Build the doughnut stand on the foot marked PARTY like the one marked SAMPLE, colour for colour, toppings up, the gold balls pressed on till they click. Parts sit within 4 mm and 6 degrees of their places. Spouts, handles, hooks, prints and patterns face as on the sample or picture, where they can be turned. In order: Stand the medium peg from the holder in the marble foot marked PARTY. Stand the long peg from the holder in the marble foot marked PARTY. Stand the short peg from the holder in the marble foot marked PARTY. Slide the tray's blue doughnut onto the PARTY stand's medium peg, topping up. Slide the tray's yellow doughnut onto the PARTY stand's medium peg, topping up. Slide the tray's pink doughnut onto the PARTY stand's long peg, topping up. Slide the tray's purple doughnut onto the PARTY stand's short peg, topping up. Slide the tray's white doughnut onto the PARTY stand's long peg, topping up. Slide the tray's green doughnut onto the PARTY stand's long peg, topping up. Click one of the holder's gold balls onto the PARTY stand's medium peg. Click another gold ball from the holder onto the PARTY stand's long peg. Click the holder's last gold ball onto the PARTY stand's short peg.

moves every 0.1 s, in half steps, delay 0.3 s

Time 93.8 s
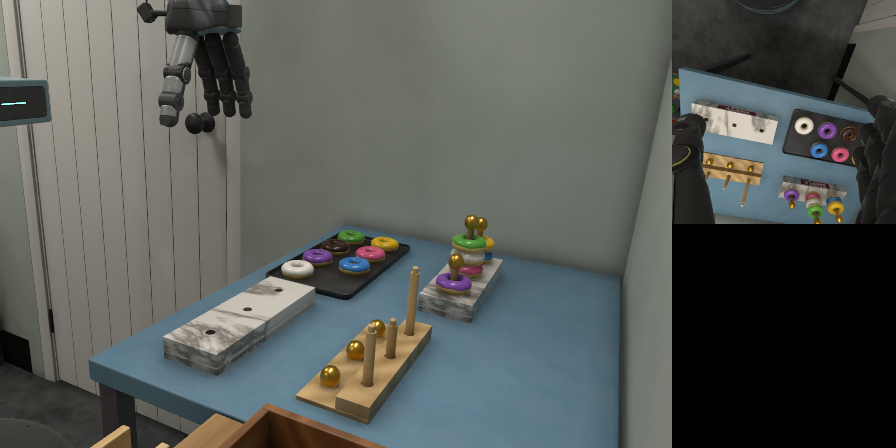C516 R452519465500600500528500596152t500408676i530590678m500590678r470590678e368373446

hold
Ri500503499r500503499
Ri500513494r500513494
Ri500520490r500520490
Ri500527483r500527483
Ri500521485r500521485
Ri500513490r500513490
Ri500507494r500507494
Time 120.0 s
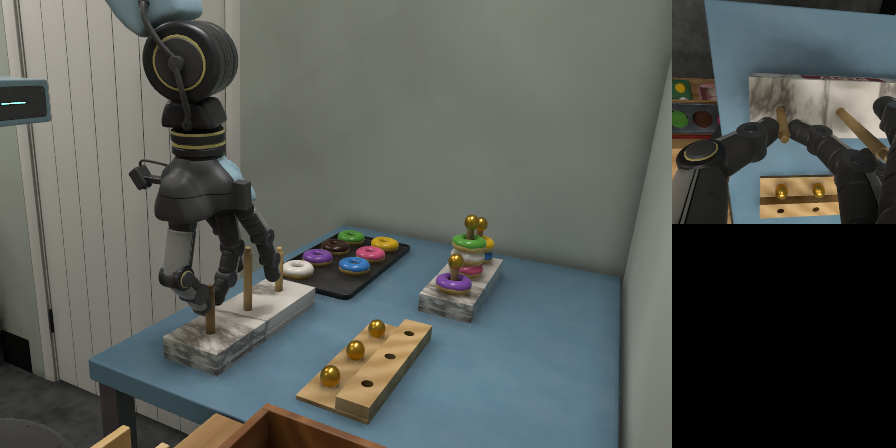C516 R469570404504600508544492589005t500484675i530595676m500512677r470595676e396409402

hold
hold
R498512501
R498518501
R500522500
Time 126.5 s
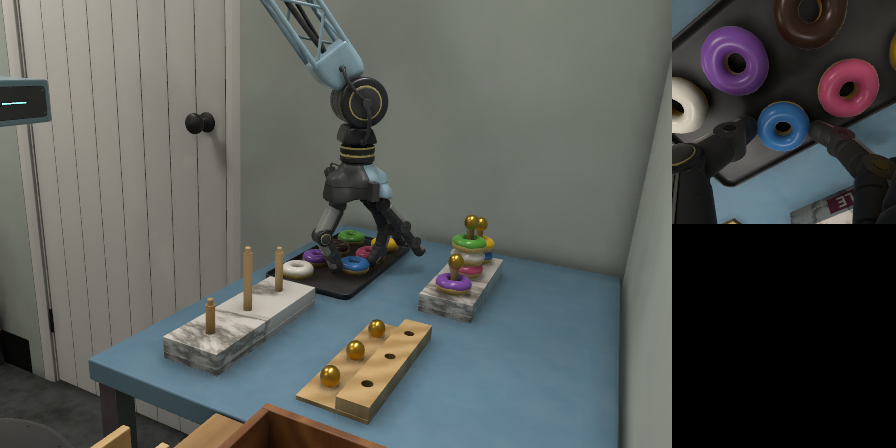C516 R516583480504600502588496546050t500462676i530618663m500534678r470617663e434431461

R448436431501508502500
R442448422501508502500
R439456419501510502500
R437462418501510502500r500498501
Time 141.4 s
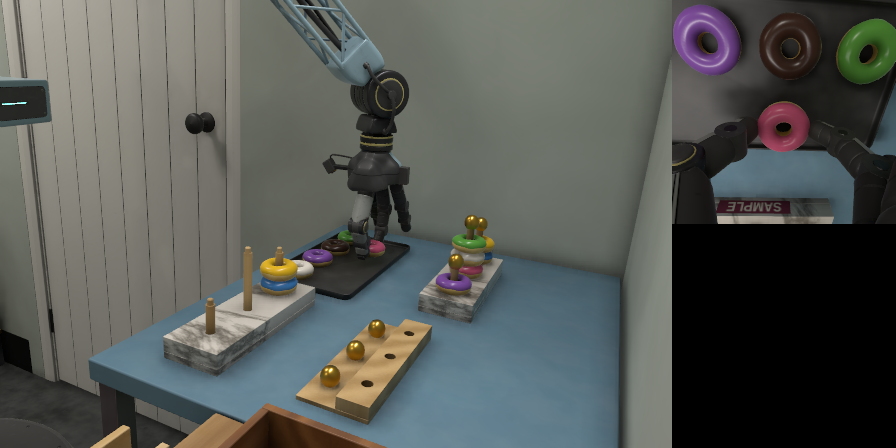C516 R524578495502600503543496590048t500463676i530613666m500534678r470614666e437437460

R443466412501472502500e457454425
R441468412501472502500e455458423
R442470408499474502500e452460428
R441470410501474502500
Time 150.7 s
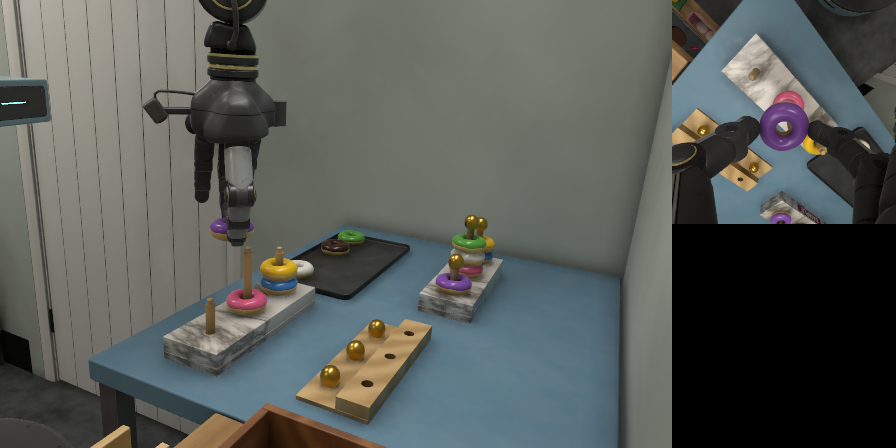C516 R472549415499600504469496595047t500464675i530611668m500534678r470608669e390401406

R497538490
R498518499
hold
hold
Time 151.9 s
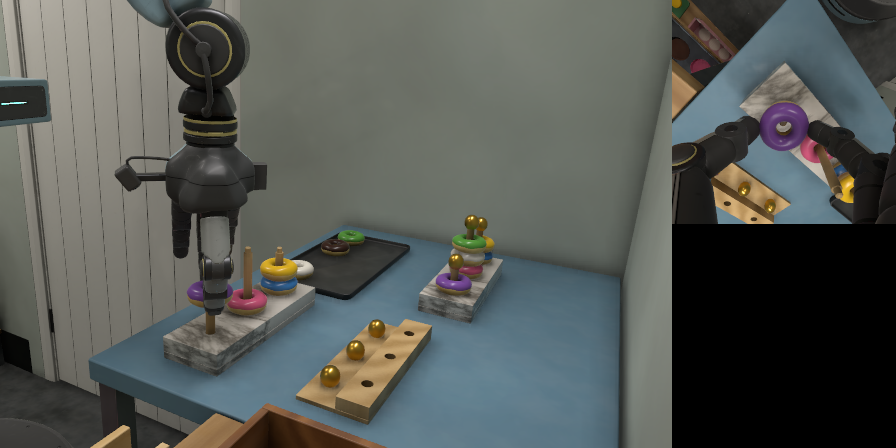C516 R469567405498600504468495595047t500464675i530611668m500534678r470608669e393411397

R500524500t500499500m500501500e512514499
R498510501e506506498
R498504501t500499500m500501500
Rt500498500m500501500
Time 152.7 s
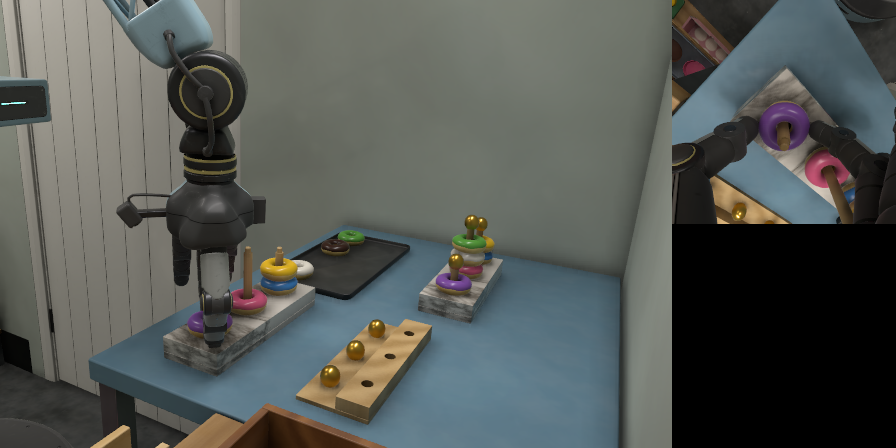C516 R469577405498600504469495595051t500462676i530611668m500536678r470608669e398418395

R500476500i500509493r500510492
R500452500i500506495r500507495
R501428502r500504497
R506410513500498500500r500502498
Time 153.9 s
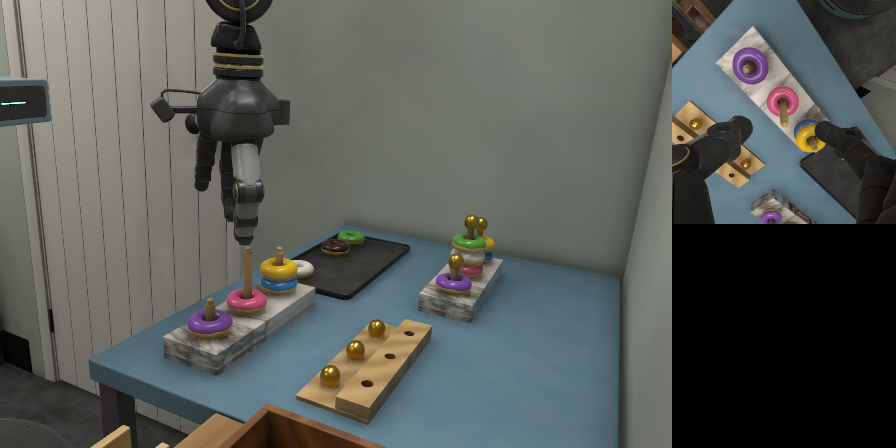C516 R475548423499600504464496593063t500456675i530625657m500542678r470623659e391401406

R532526595501492498500
R531532593502492499500
R530538589500494500500
R529548585500494500500
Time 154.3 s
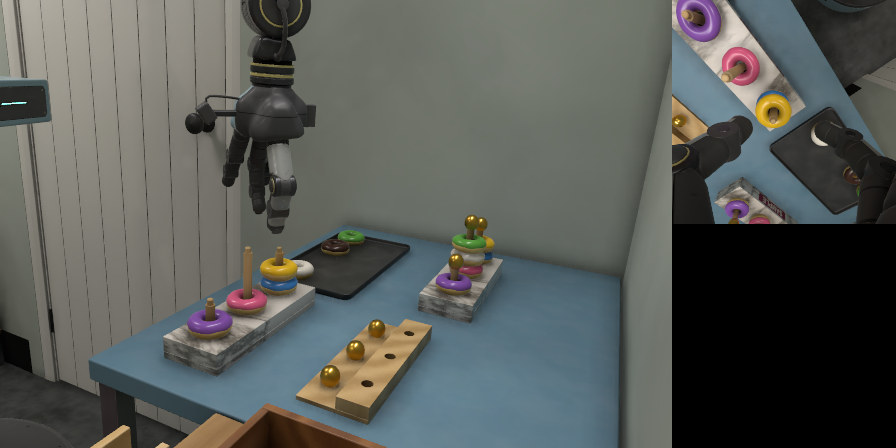C516 R482552444498600504460496591063t500456675i530625657m500542678r470625657e401404416

R527556578
R520566561499496498500
R514568544499496498500
R506554523
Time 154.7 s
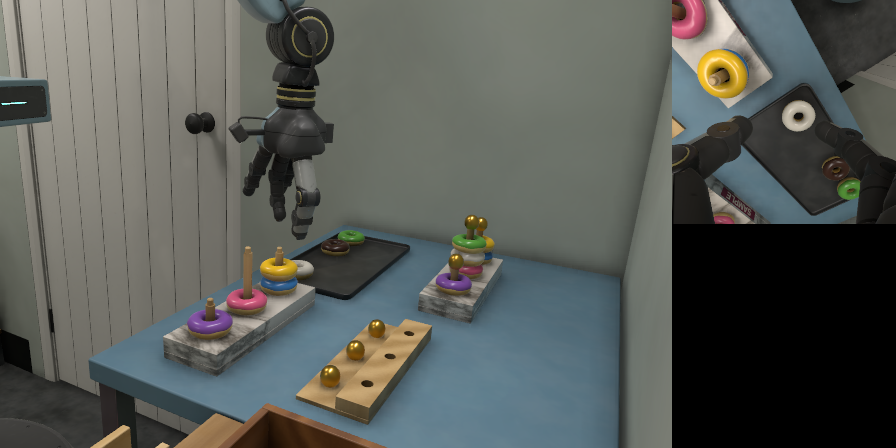C516 R489561464497600504455495589063t500456675i530625657m500542678r470625657e413411425

R502536508
R500518500
hold
hold
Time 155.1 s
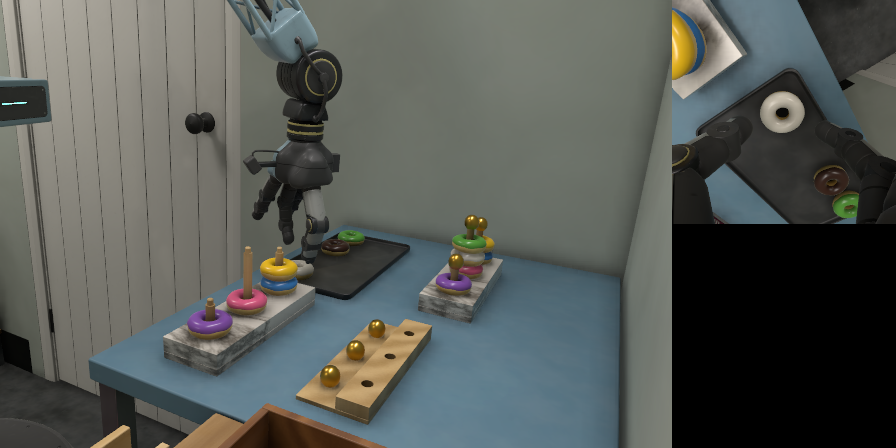C516 R492574472497600503454496589063t500456675i530625657m500542678r470625657e423421431

hold
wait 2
R500506500
R502516499
R502528499
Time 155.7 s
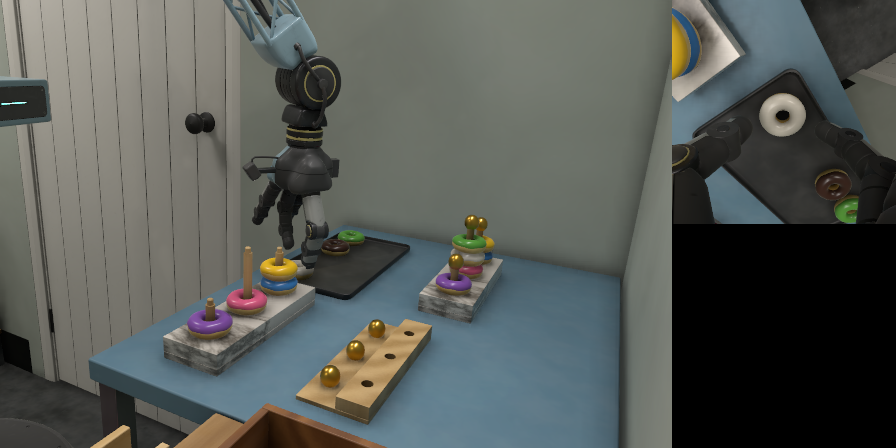C516 R492576472498600504454496589063t500456675i530625657m500542678r470625657e424422432

R500532500t500501500m500499500
R498528501t500505500m500495500
R500518500t500508500m500492500
R499508498t500510500m500490500
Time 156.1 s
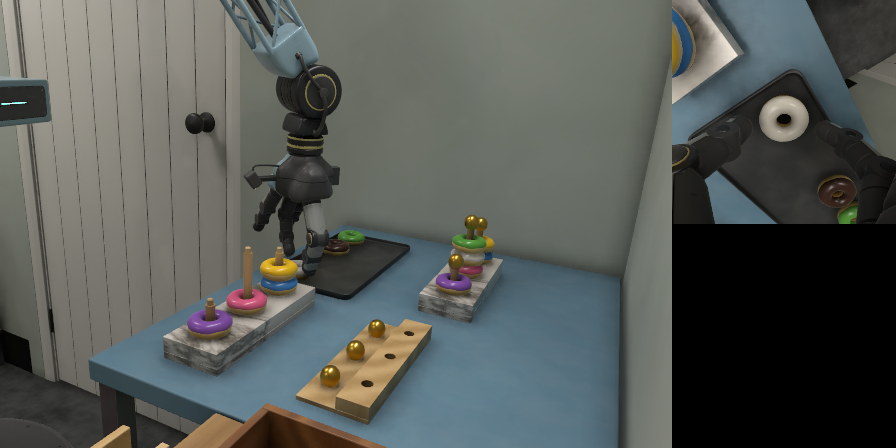C516 R492580472498600504454496589063t500456675i530625657m500542678r470625657e425424432

Rt500503500i500498502m500496500r500498502
Rt500502500i500495505m500496499r500495505
Rt500503500i500493506m500494499r500494505
Rr500494505
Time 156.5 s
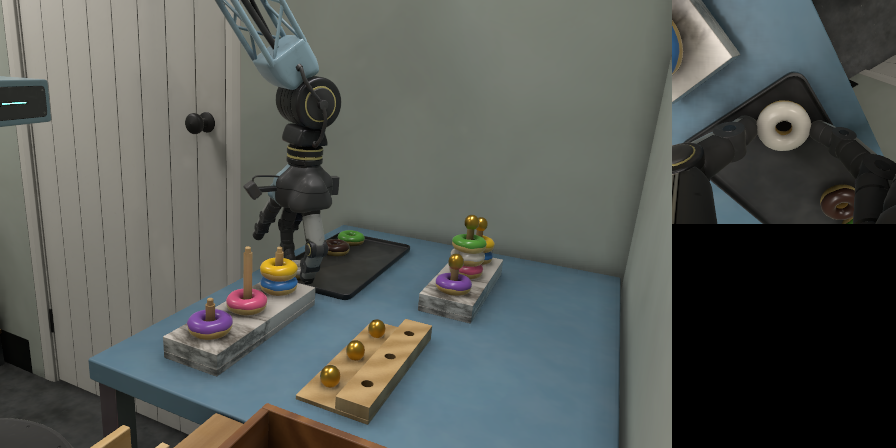C516 R492583472498600504454496589050t500462676i530625657m500536678r470625657e427427432

R500488500t500504499i500495504r500494504
R500472500i500496503r500494504
R498446494i500496503r500495504e475470484
R496426485i500497502r500494504
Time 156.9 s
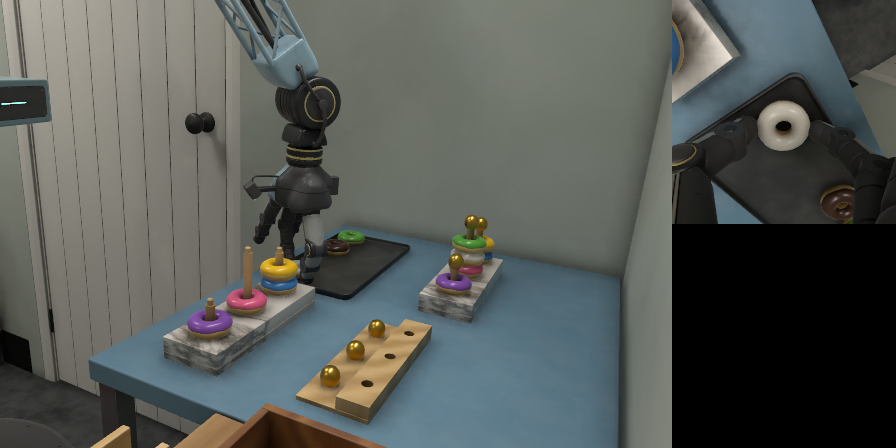C516 R492583472498600504454496589049t500462676i530618663m500535678r470618663e427427432

R489416468i500497502
R484418448500502500500i500497502r500498501
R479430431i500497502m500495499r500499501
R476442417502504501500
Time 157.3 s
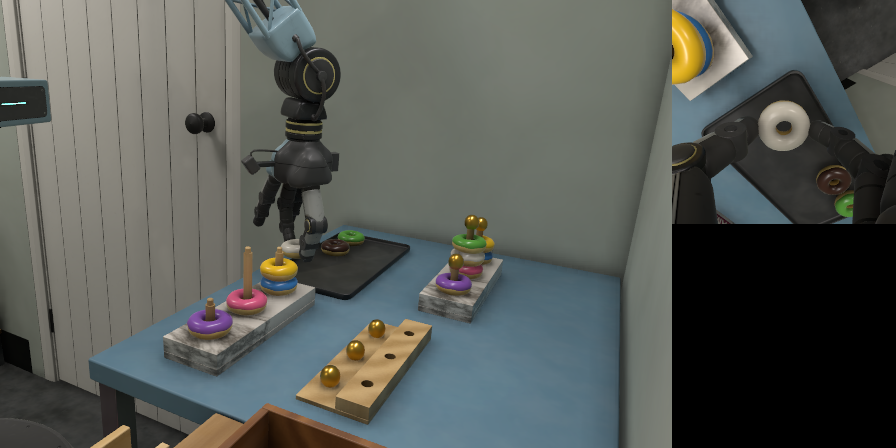C516 R491570469498600503454496589048t500463676i530613666m500534678r470610668e422420430

R474456410
R475466405501504502500
R473472406t500503500i500498501m500495499r500500499
R472476404
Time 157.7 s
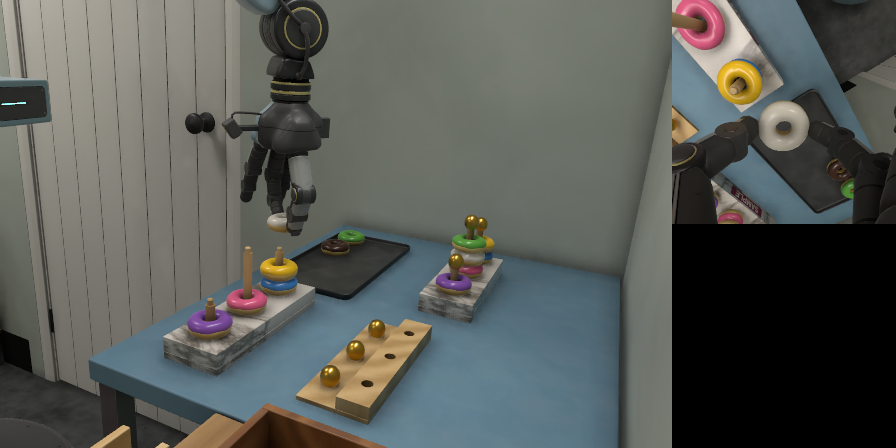C516 R486556454499600504455496589047t500464675i530610668m500534678r470609669e409409421

R473480408500504500500
R476488419
R484502446
R492510471
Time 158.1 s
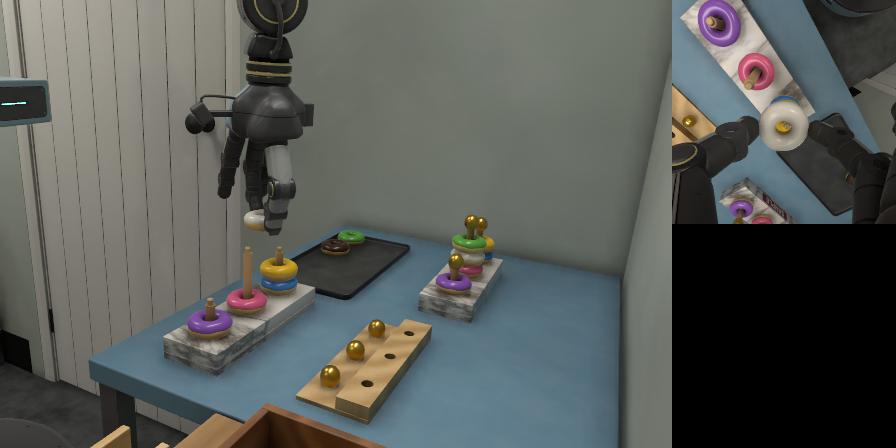C516 R481550433498600504457495590046t500464676i530608669m500533678r470608669e399405411

R497510488
hold
R500500500
hold
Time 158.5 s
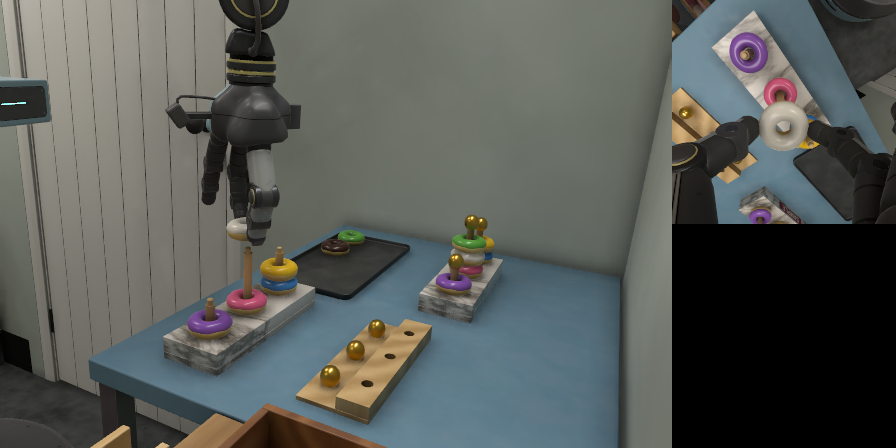C516 R478550422498600504458495591046t500464676i530608669m500533678r470608669e393404406

R500502500
R501510502
R501520502
R502530501
R500536500
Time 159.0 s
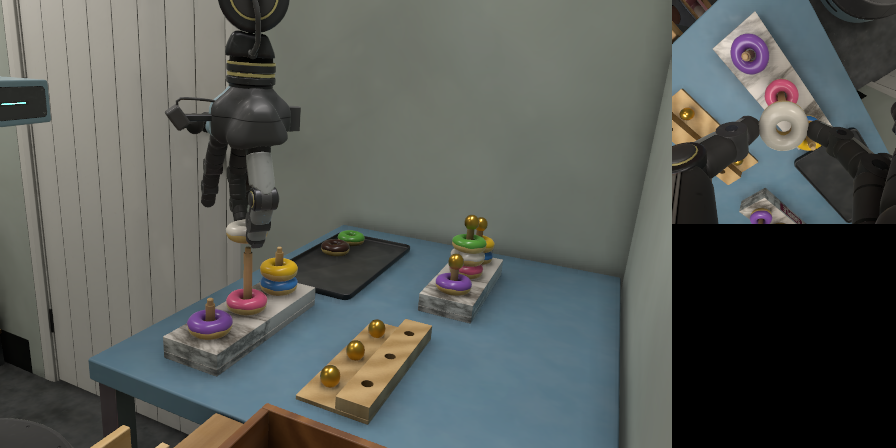C516 R478551422498600504458495591046t500464676i530608669m500533678r470608669e394405406

R500540500
R498546501
R500550500
R500552500r500500501
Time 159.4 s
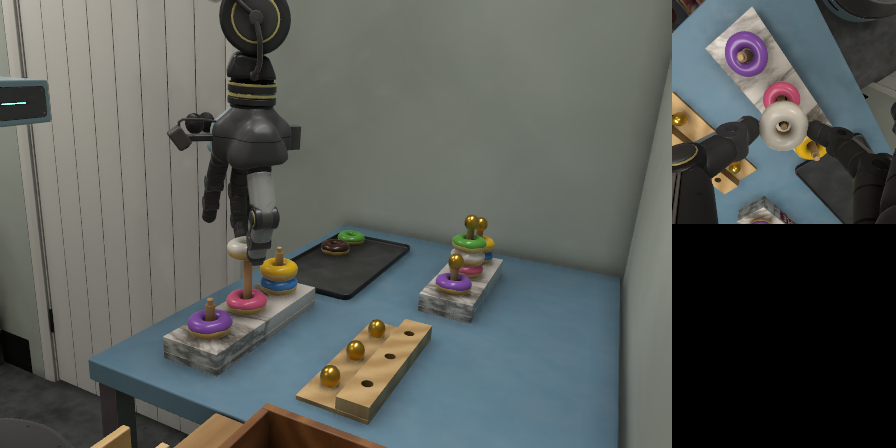C516 R478558422498600504458495591046t500464676i530608669m500533678r470608669e397408405

R500540500t500501500m500499500r500500501
R498526501t500499500m500501500r500499500
Rr500499500
R500502500t500499500m500501500
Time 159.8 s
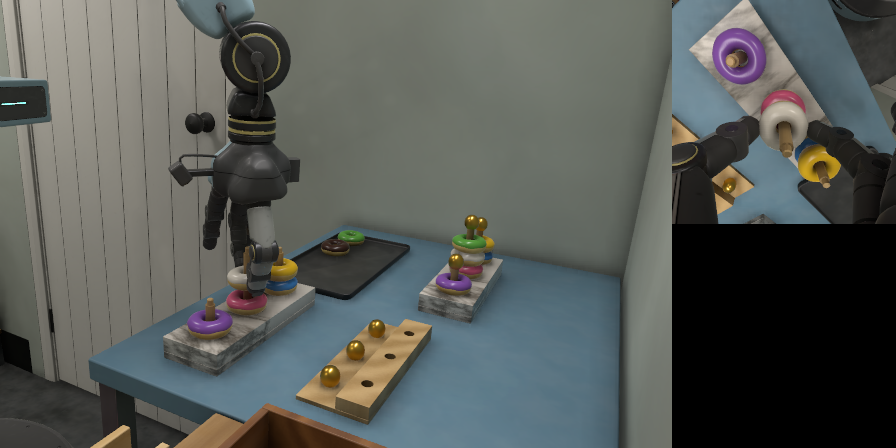C516 R478569422498600504458495591046t500464676i530608669m500533678r470609669e402414404

Rt500498500m500501500
Rt500496500m500503500
Rt500493500i500505496m500507500r500506496
R500490500t500493500i500511493m500507500r500511492
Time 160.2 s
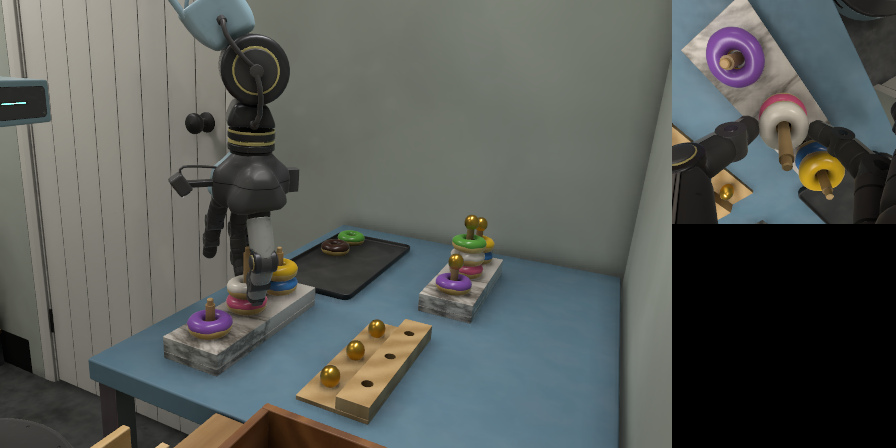C516 R478571423498600504458495591049t500463676i530608669m500535678r470608669e404416404

R500478500t500495500i500512491r500511492
R500452500i500510493r500509494
R500428500i500506495r500506496
R503422510i500504497r500504497
R508434521500502500500i500502498r500502498
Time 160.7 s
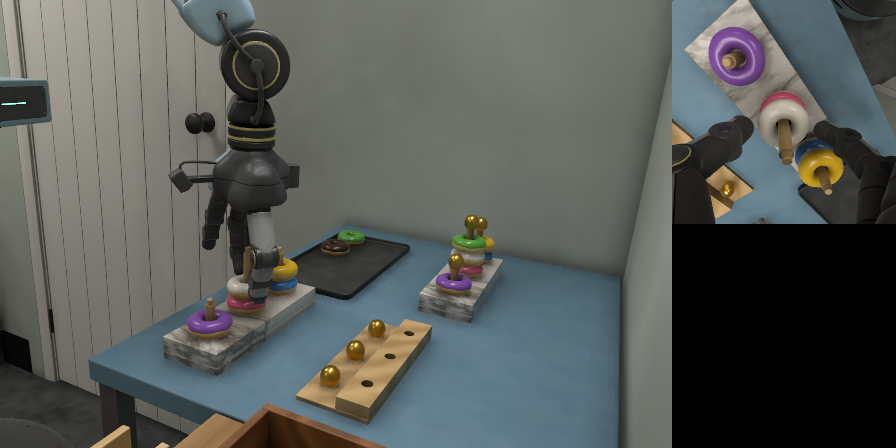C516 R478569423498600504458495591062t500456676i530618663m500541678r470617663e403414404

R521458548
R533484576501502502500r500501499
R537506594r500503497
R538518597500502500500e549520545
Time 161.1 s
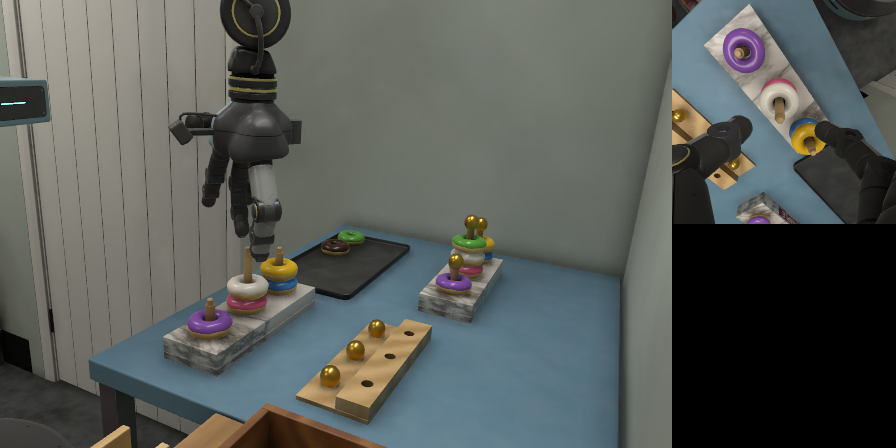C516 R479554425499600504459496591063t500455676i530624658m500542678r470624658e396406407

R538520597499504498500e552522546
R538522597500504500500e552524548
R538524597500502500500e551526553
R538524597499502498500e547528554
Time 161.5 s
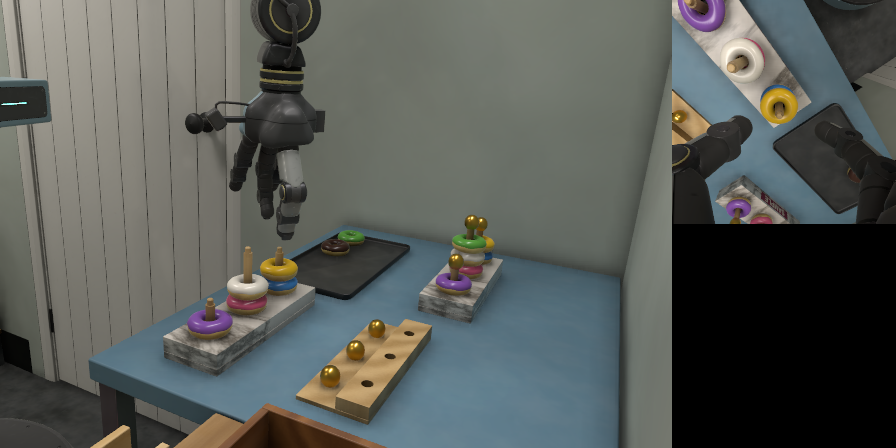C516 R486553443498600504460495592064t500455676i530624657m500542678r470622659e404408416

R537522598499502498500
R537522598500502500500
R538524597500504500500
R540524597
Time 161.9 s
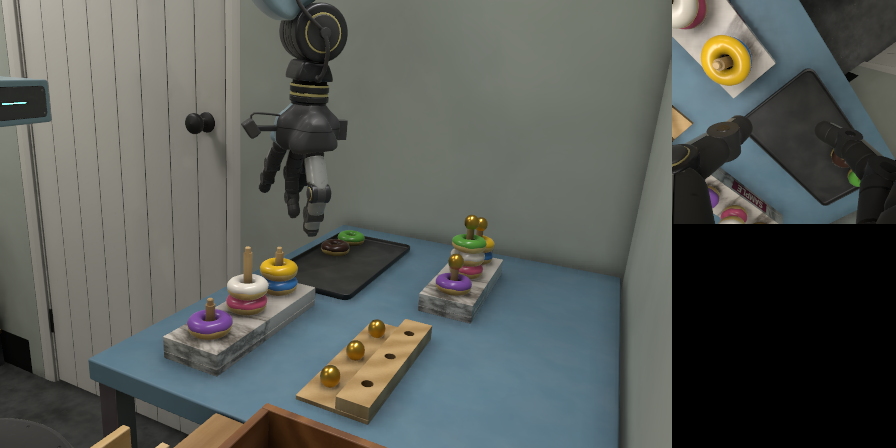C516 R494559464498600504462496593064t500455676i530624657m500542678r470622659e416413427

R538522595501502498500
R538522595501502498500
R538522597499504498500
R538524597
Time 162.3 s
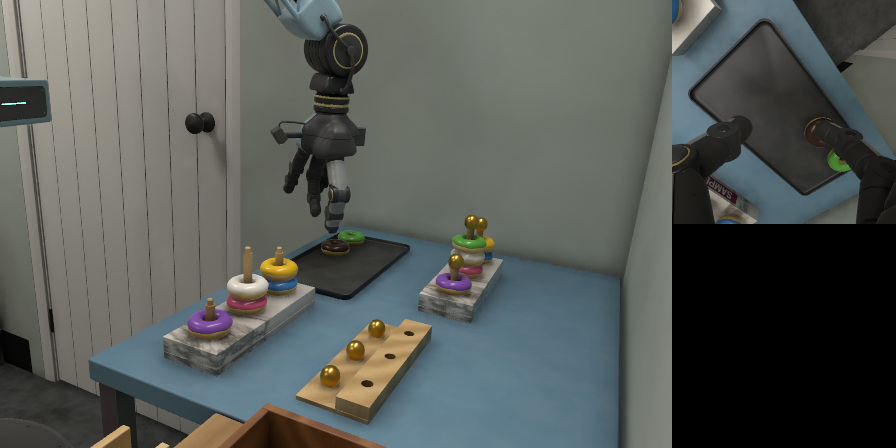C516 R503564486497600504465496593064t500455676i530624657m500542678r470622659e426421440

R535526592
R532530581501502498500
R524528560
R513526534
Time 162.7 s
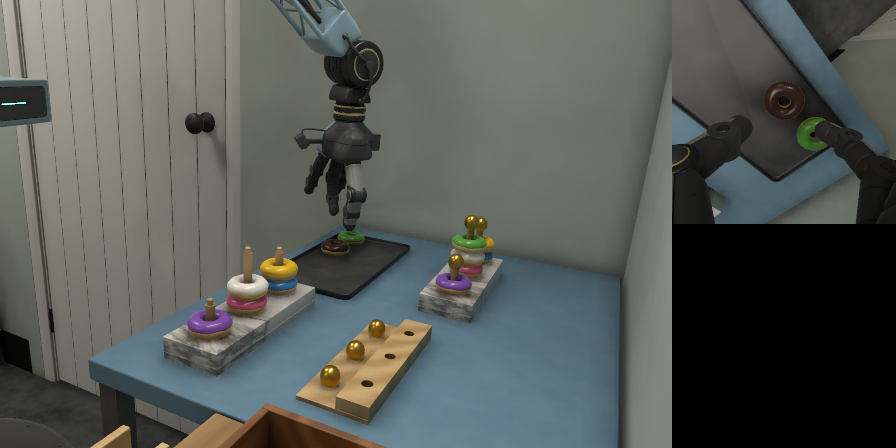C516 R511569507498600504467496594064t500455676i530624657m500542678r470622659e434431455

R505516511
hold
hold
R498498501500500500500
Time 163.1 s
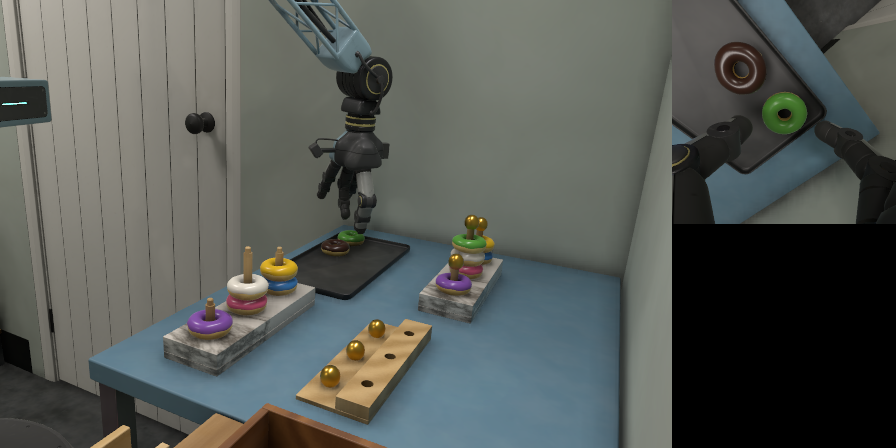C516 R516575520498600504468496595064t500455676i530624657m500542678r470622659e439439464

hold
R500502500
R500508500
R500518500
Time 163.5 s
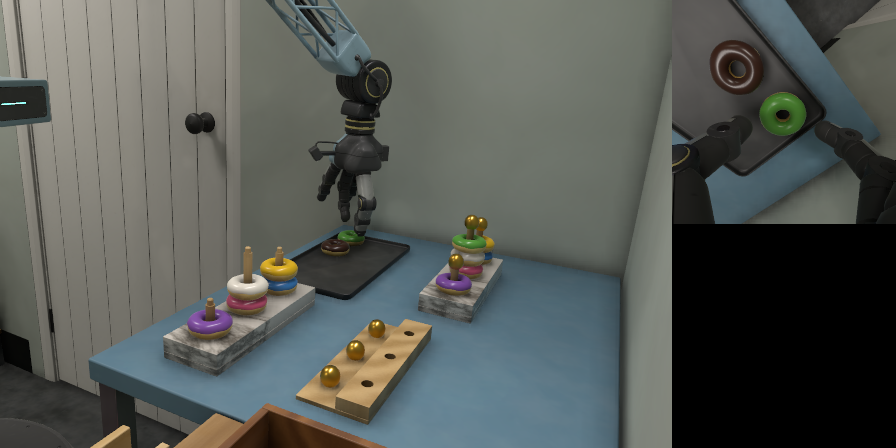C516 R516576521498600504468496595064t500455676i530624657m500542678r470622659e439440465

R500528500
R500532500t500502500m500498500r500502498
R500526500t500506500m500494500
R499514498t500509500m500491500
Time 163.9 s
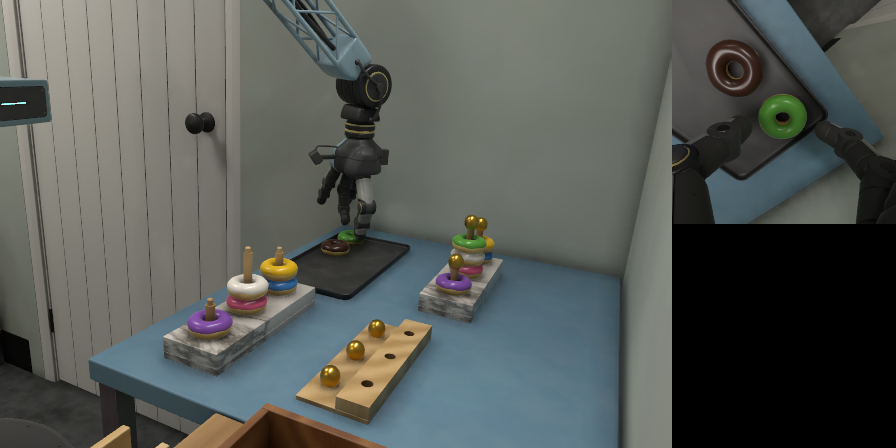C516 R516578521498600504468496595064t500455676i530624657m500542678r470622659e439441465

R499506498t500503500m500499500r500503497
Rt500504499i500497503m500495499r500501499
Ri500493506m500495499r500499501
Ri500493506r500497502
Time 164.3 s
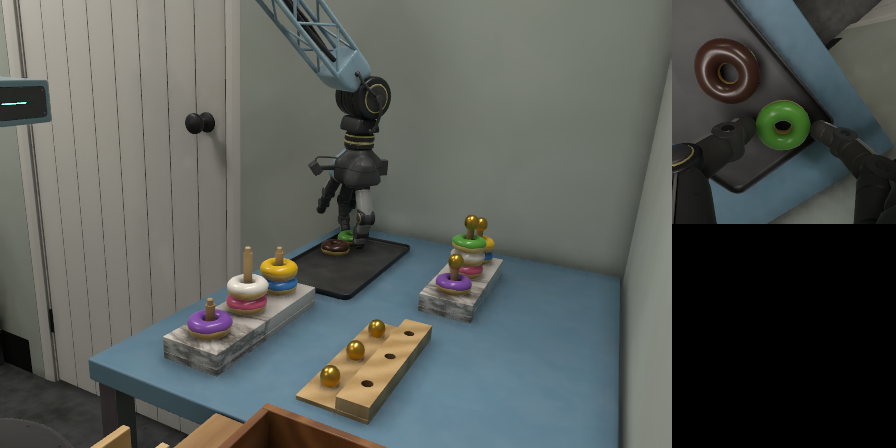C516 R516583521498600504468496595052t500461676i530624657m500536678r470621660e441445466

R499496498t500503500i500493506r500497502
R500486500i500493505r500497502
R498470494i500496503r500494504
R489450476500502500500m500495499r500493505
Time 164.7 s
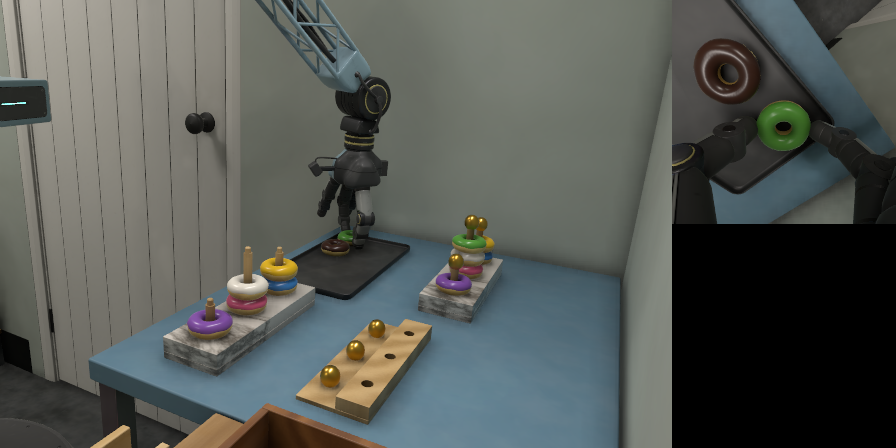C516 R516583521498600504468496595050t500462675i530618663m500535678r470618663e441445466

R481440453500504500500t500503499i500498501r500493504
R471446429500504500500
R465460414501506502500
R463468406501506502500i500497502r500499501e467452430
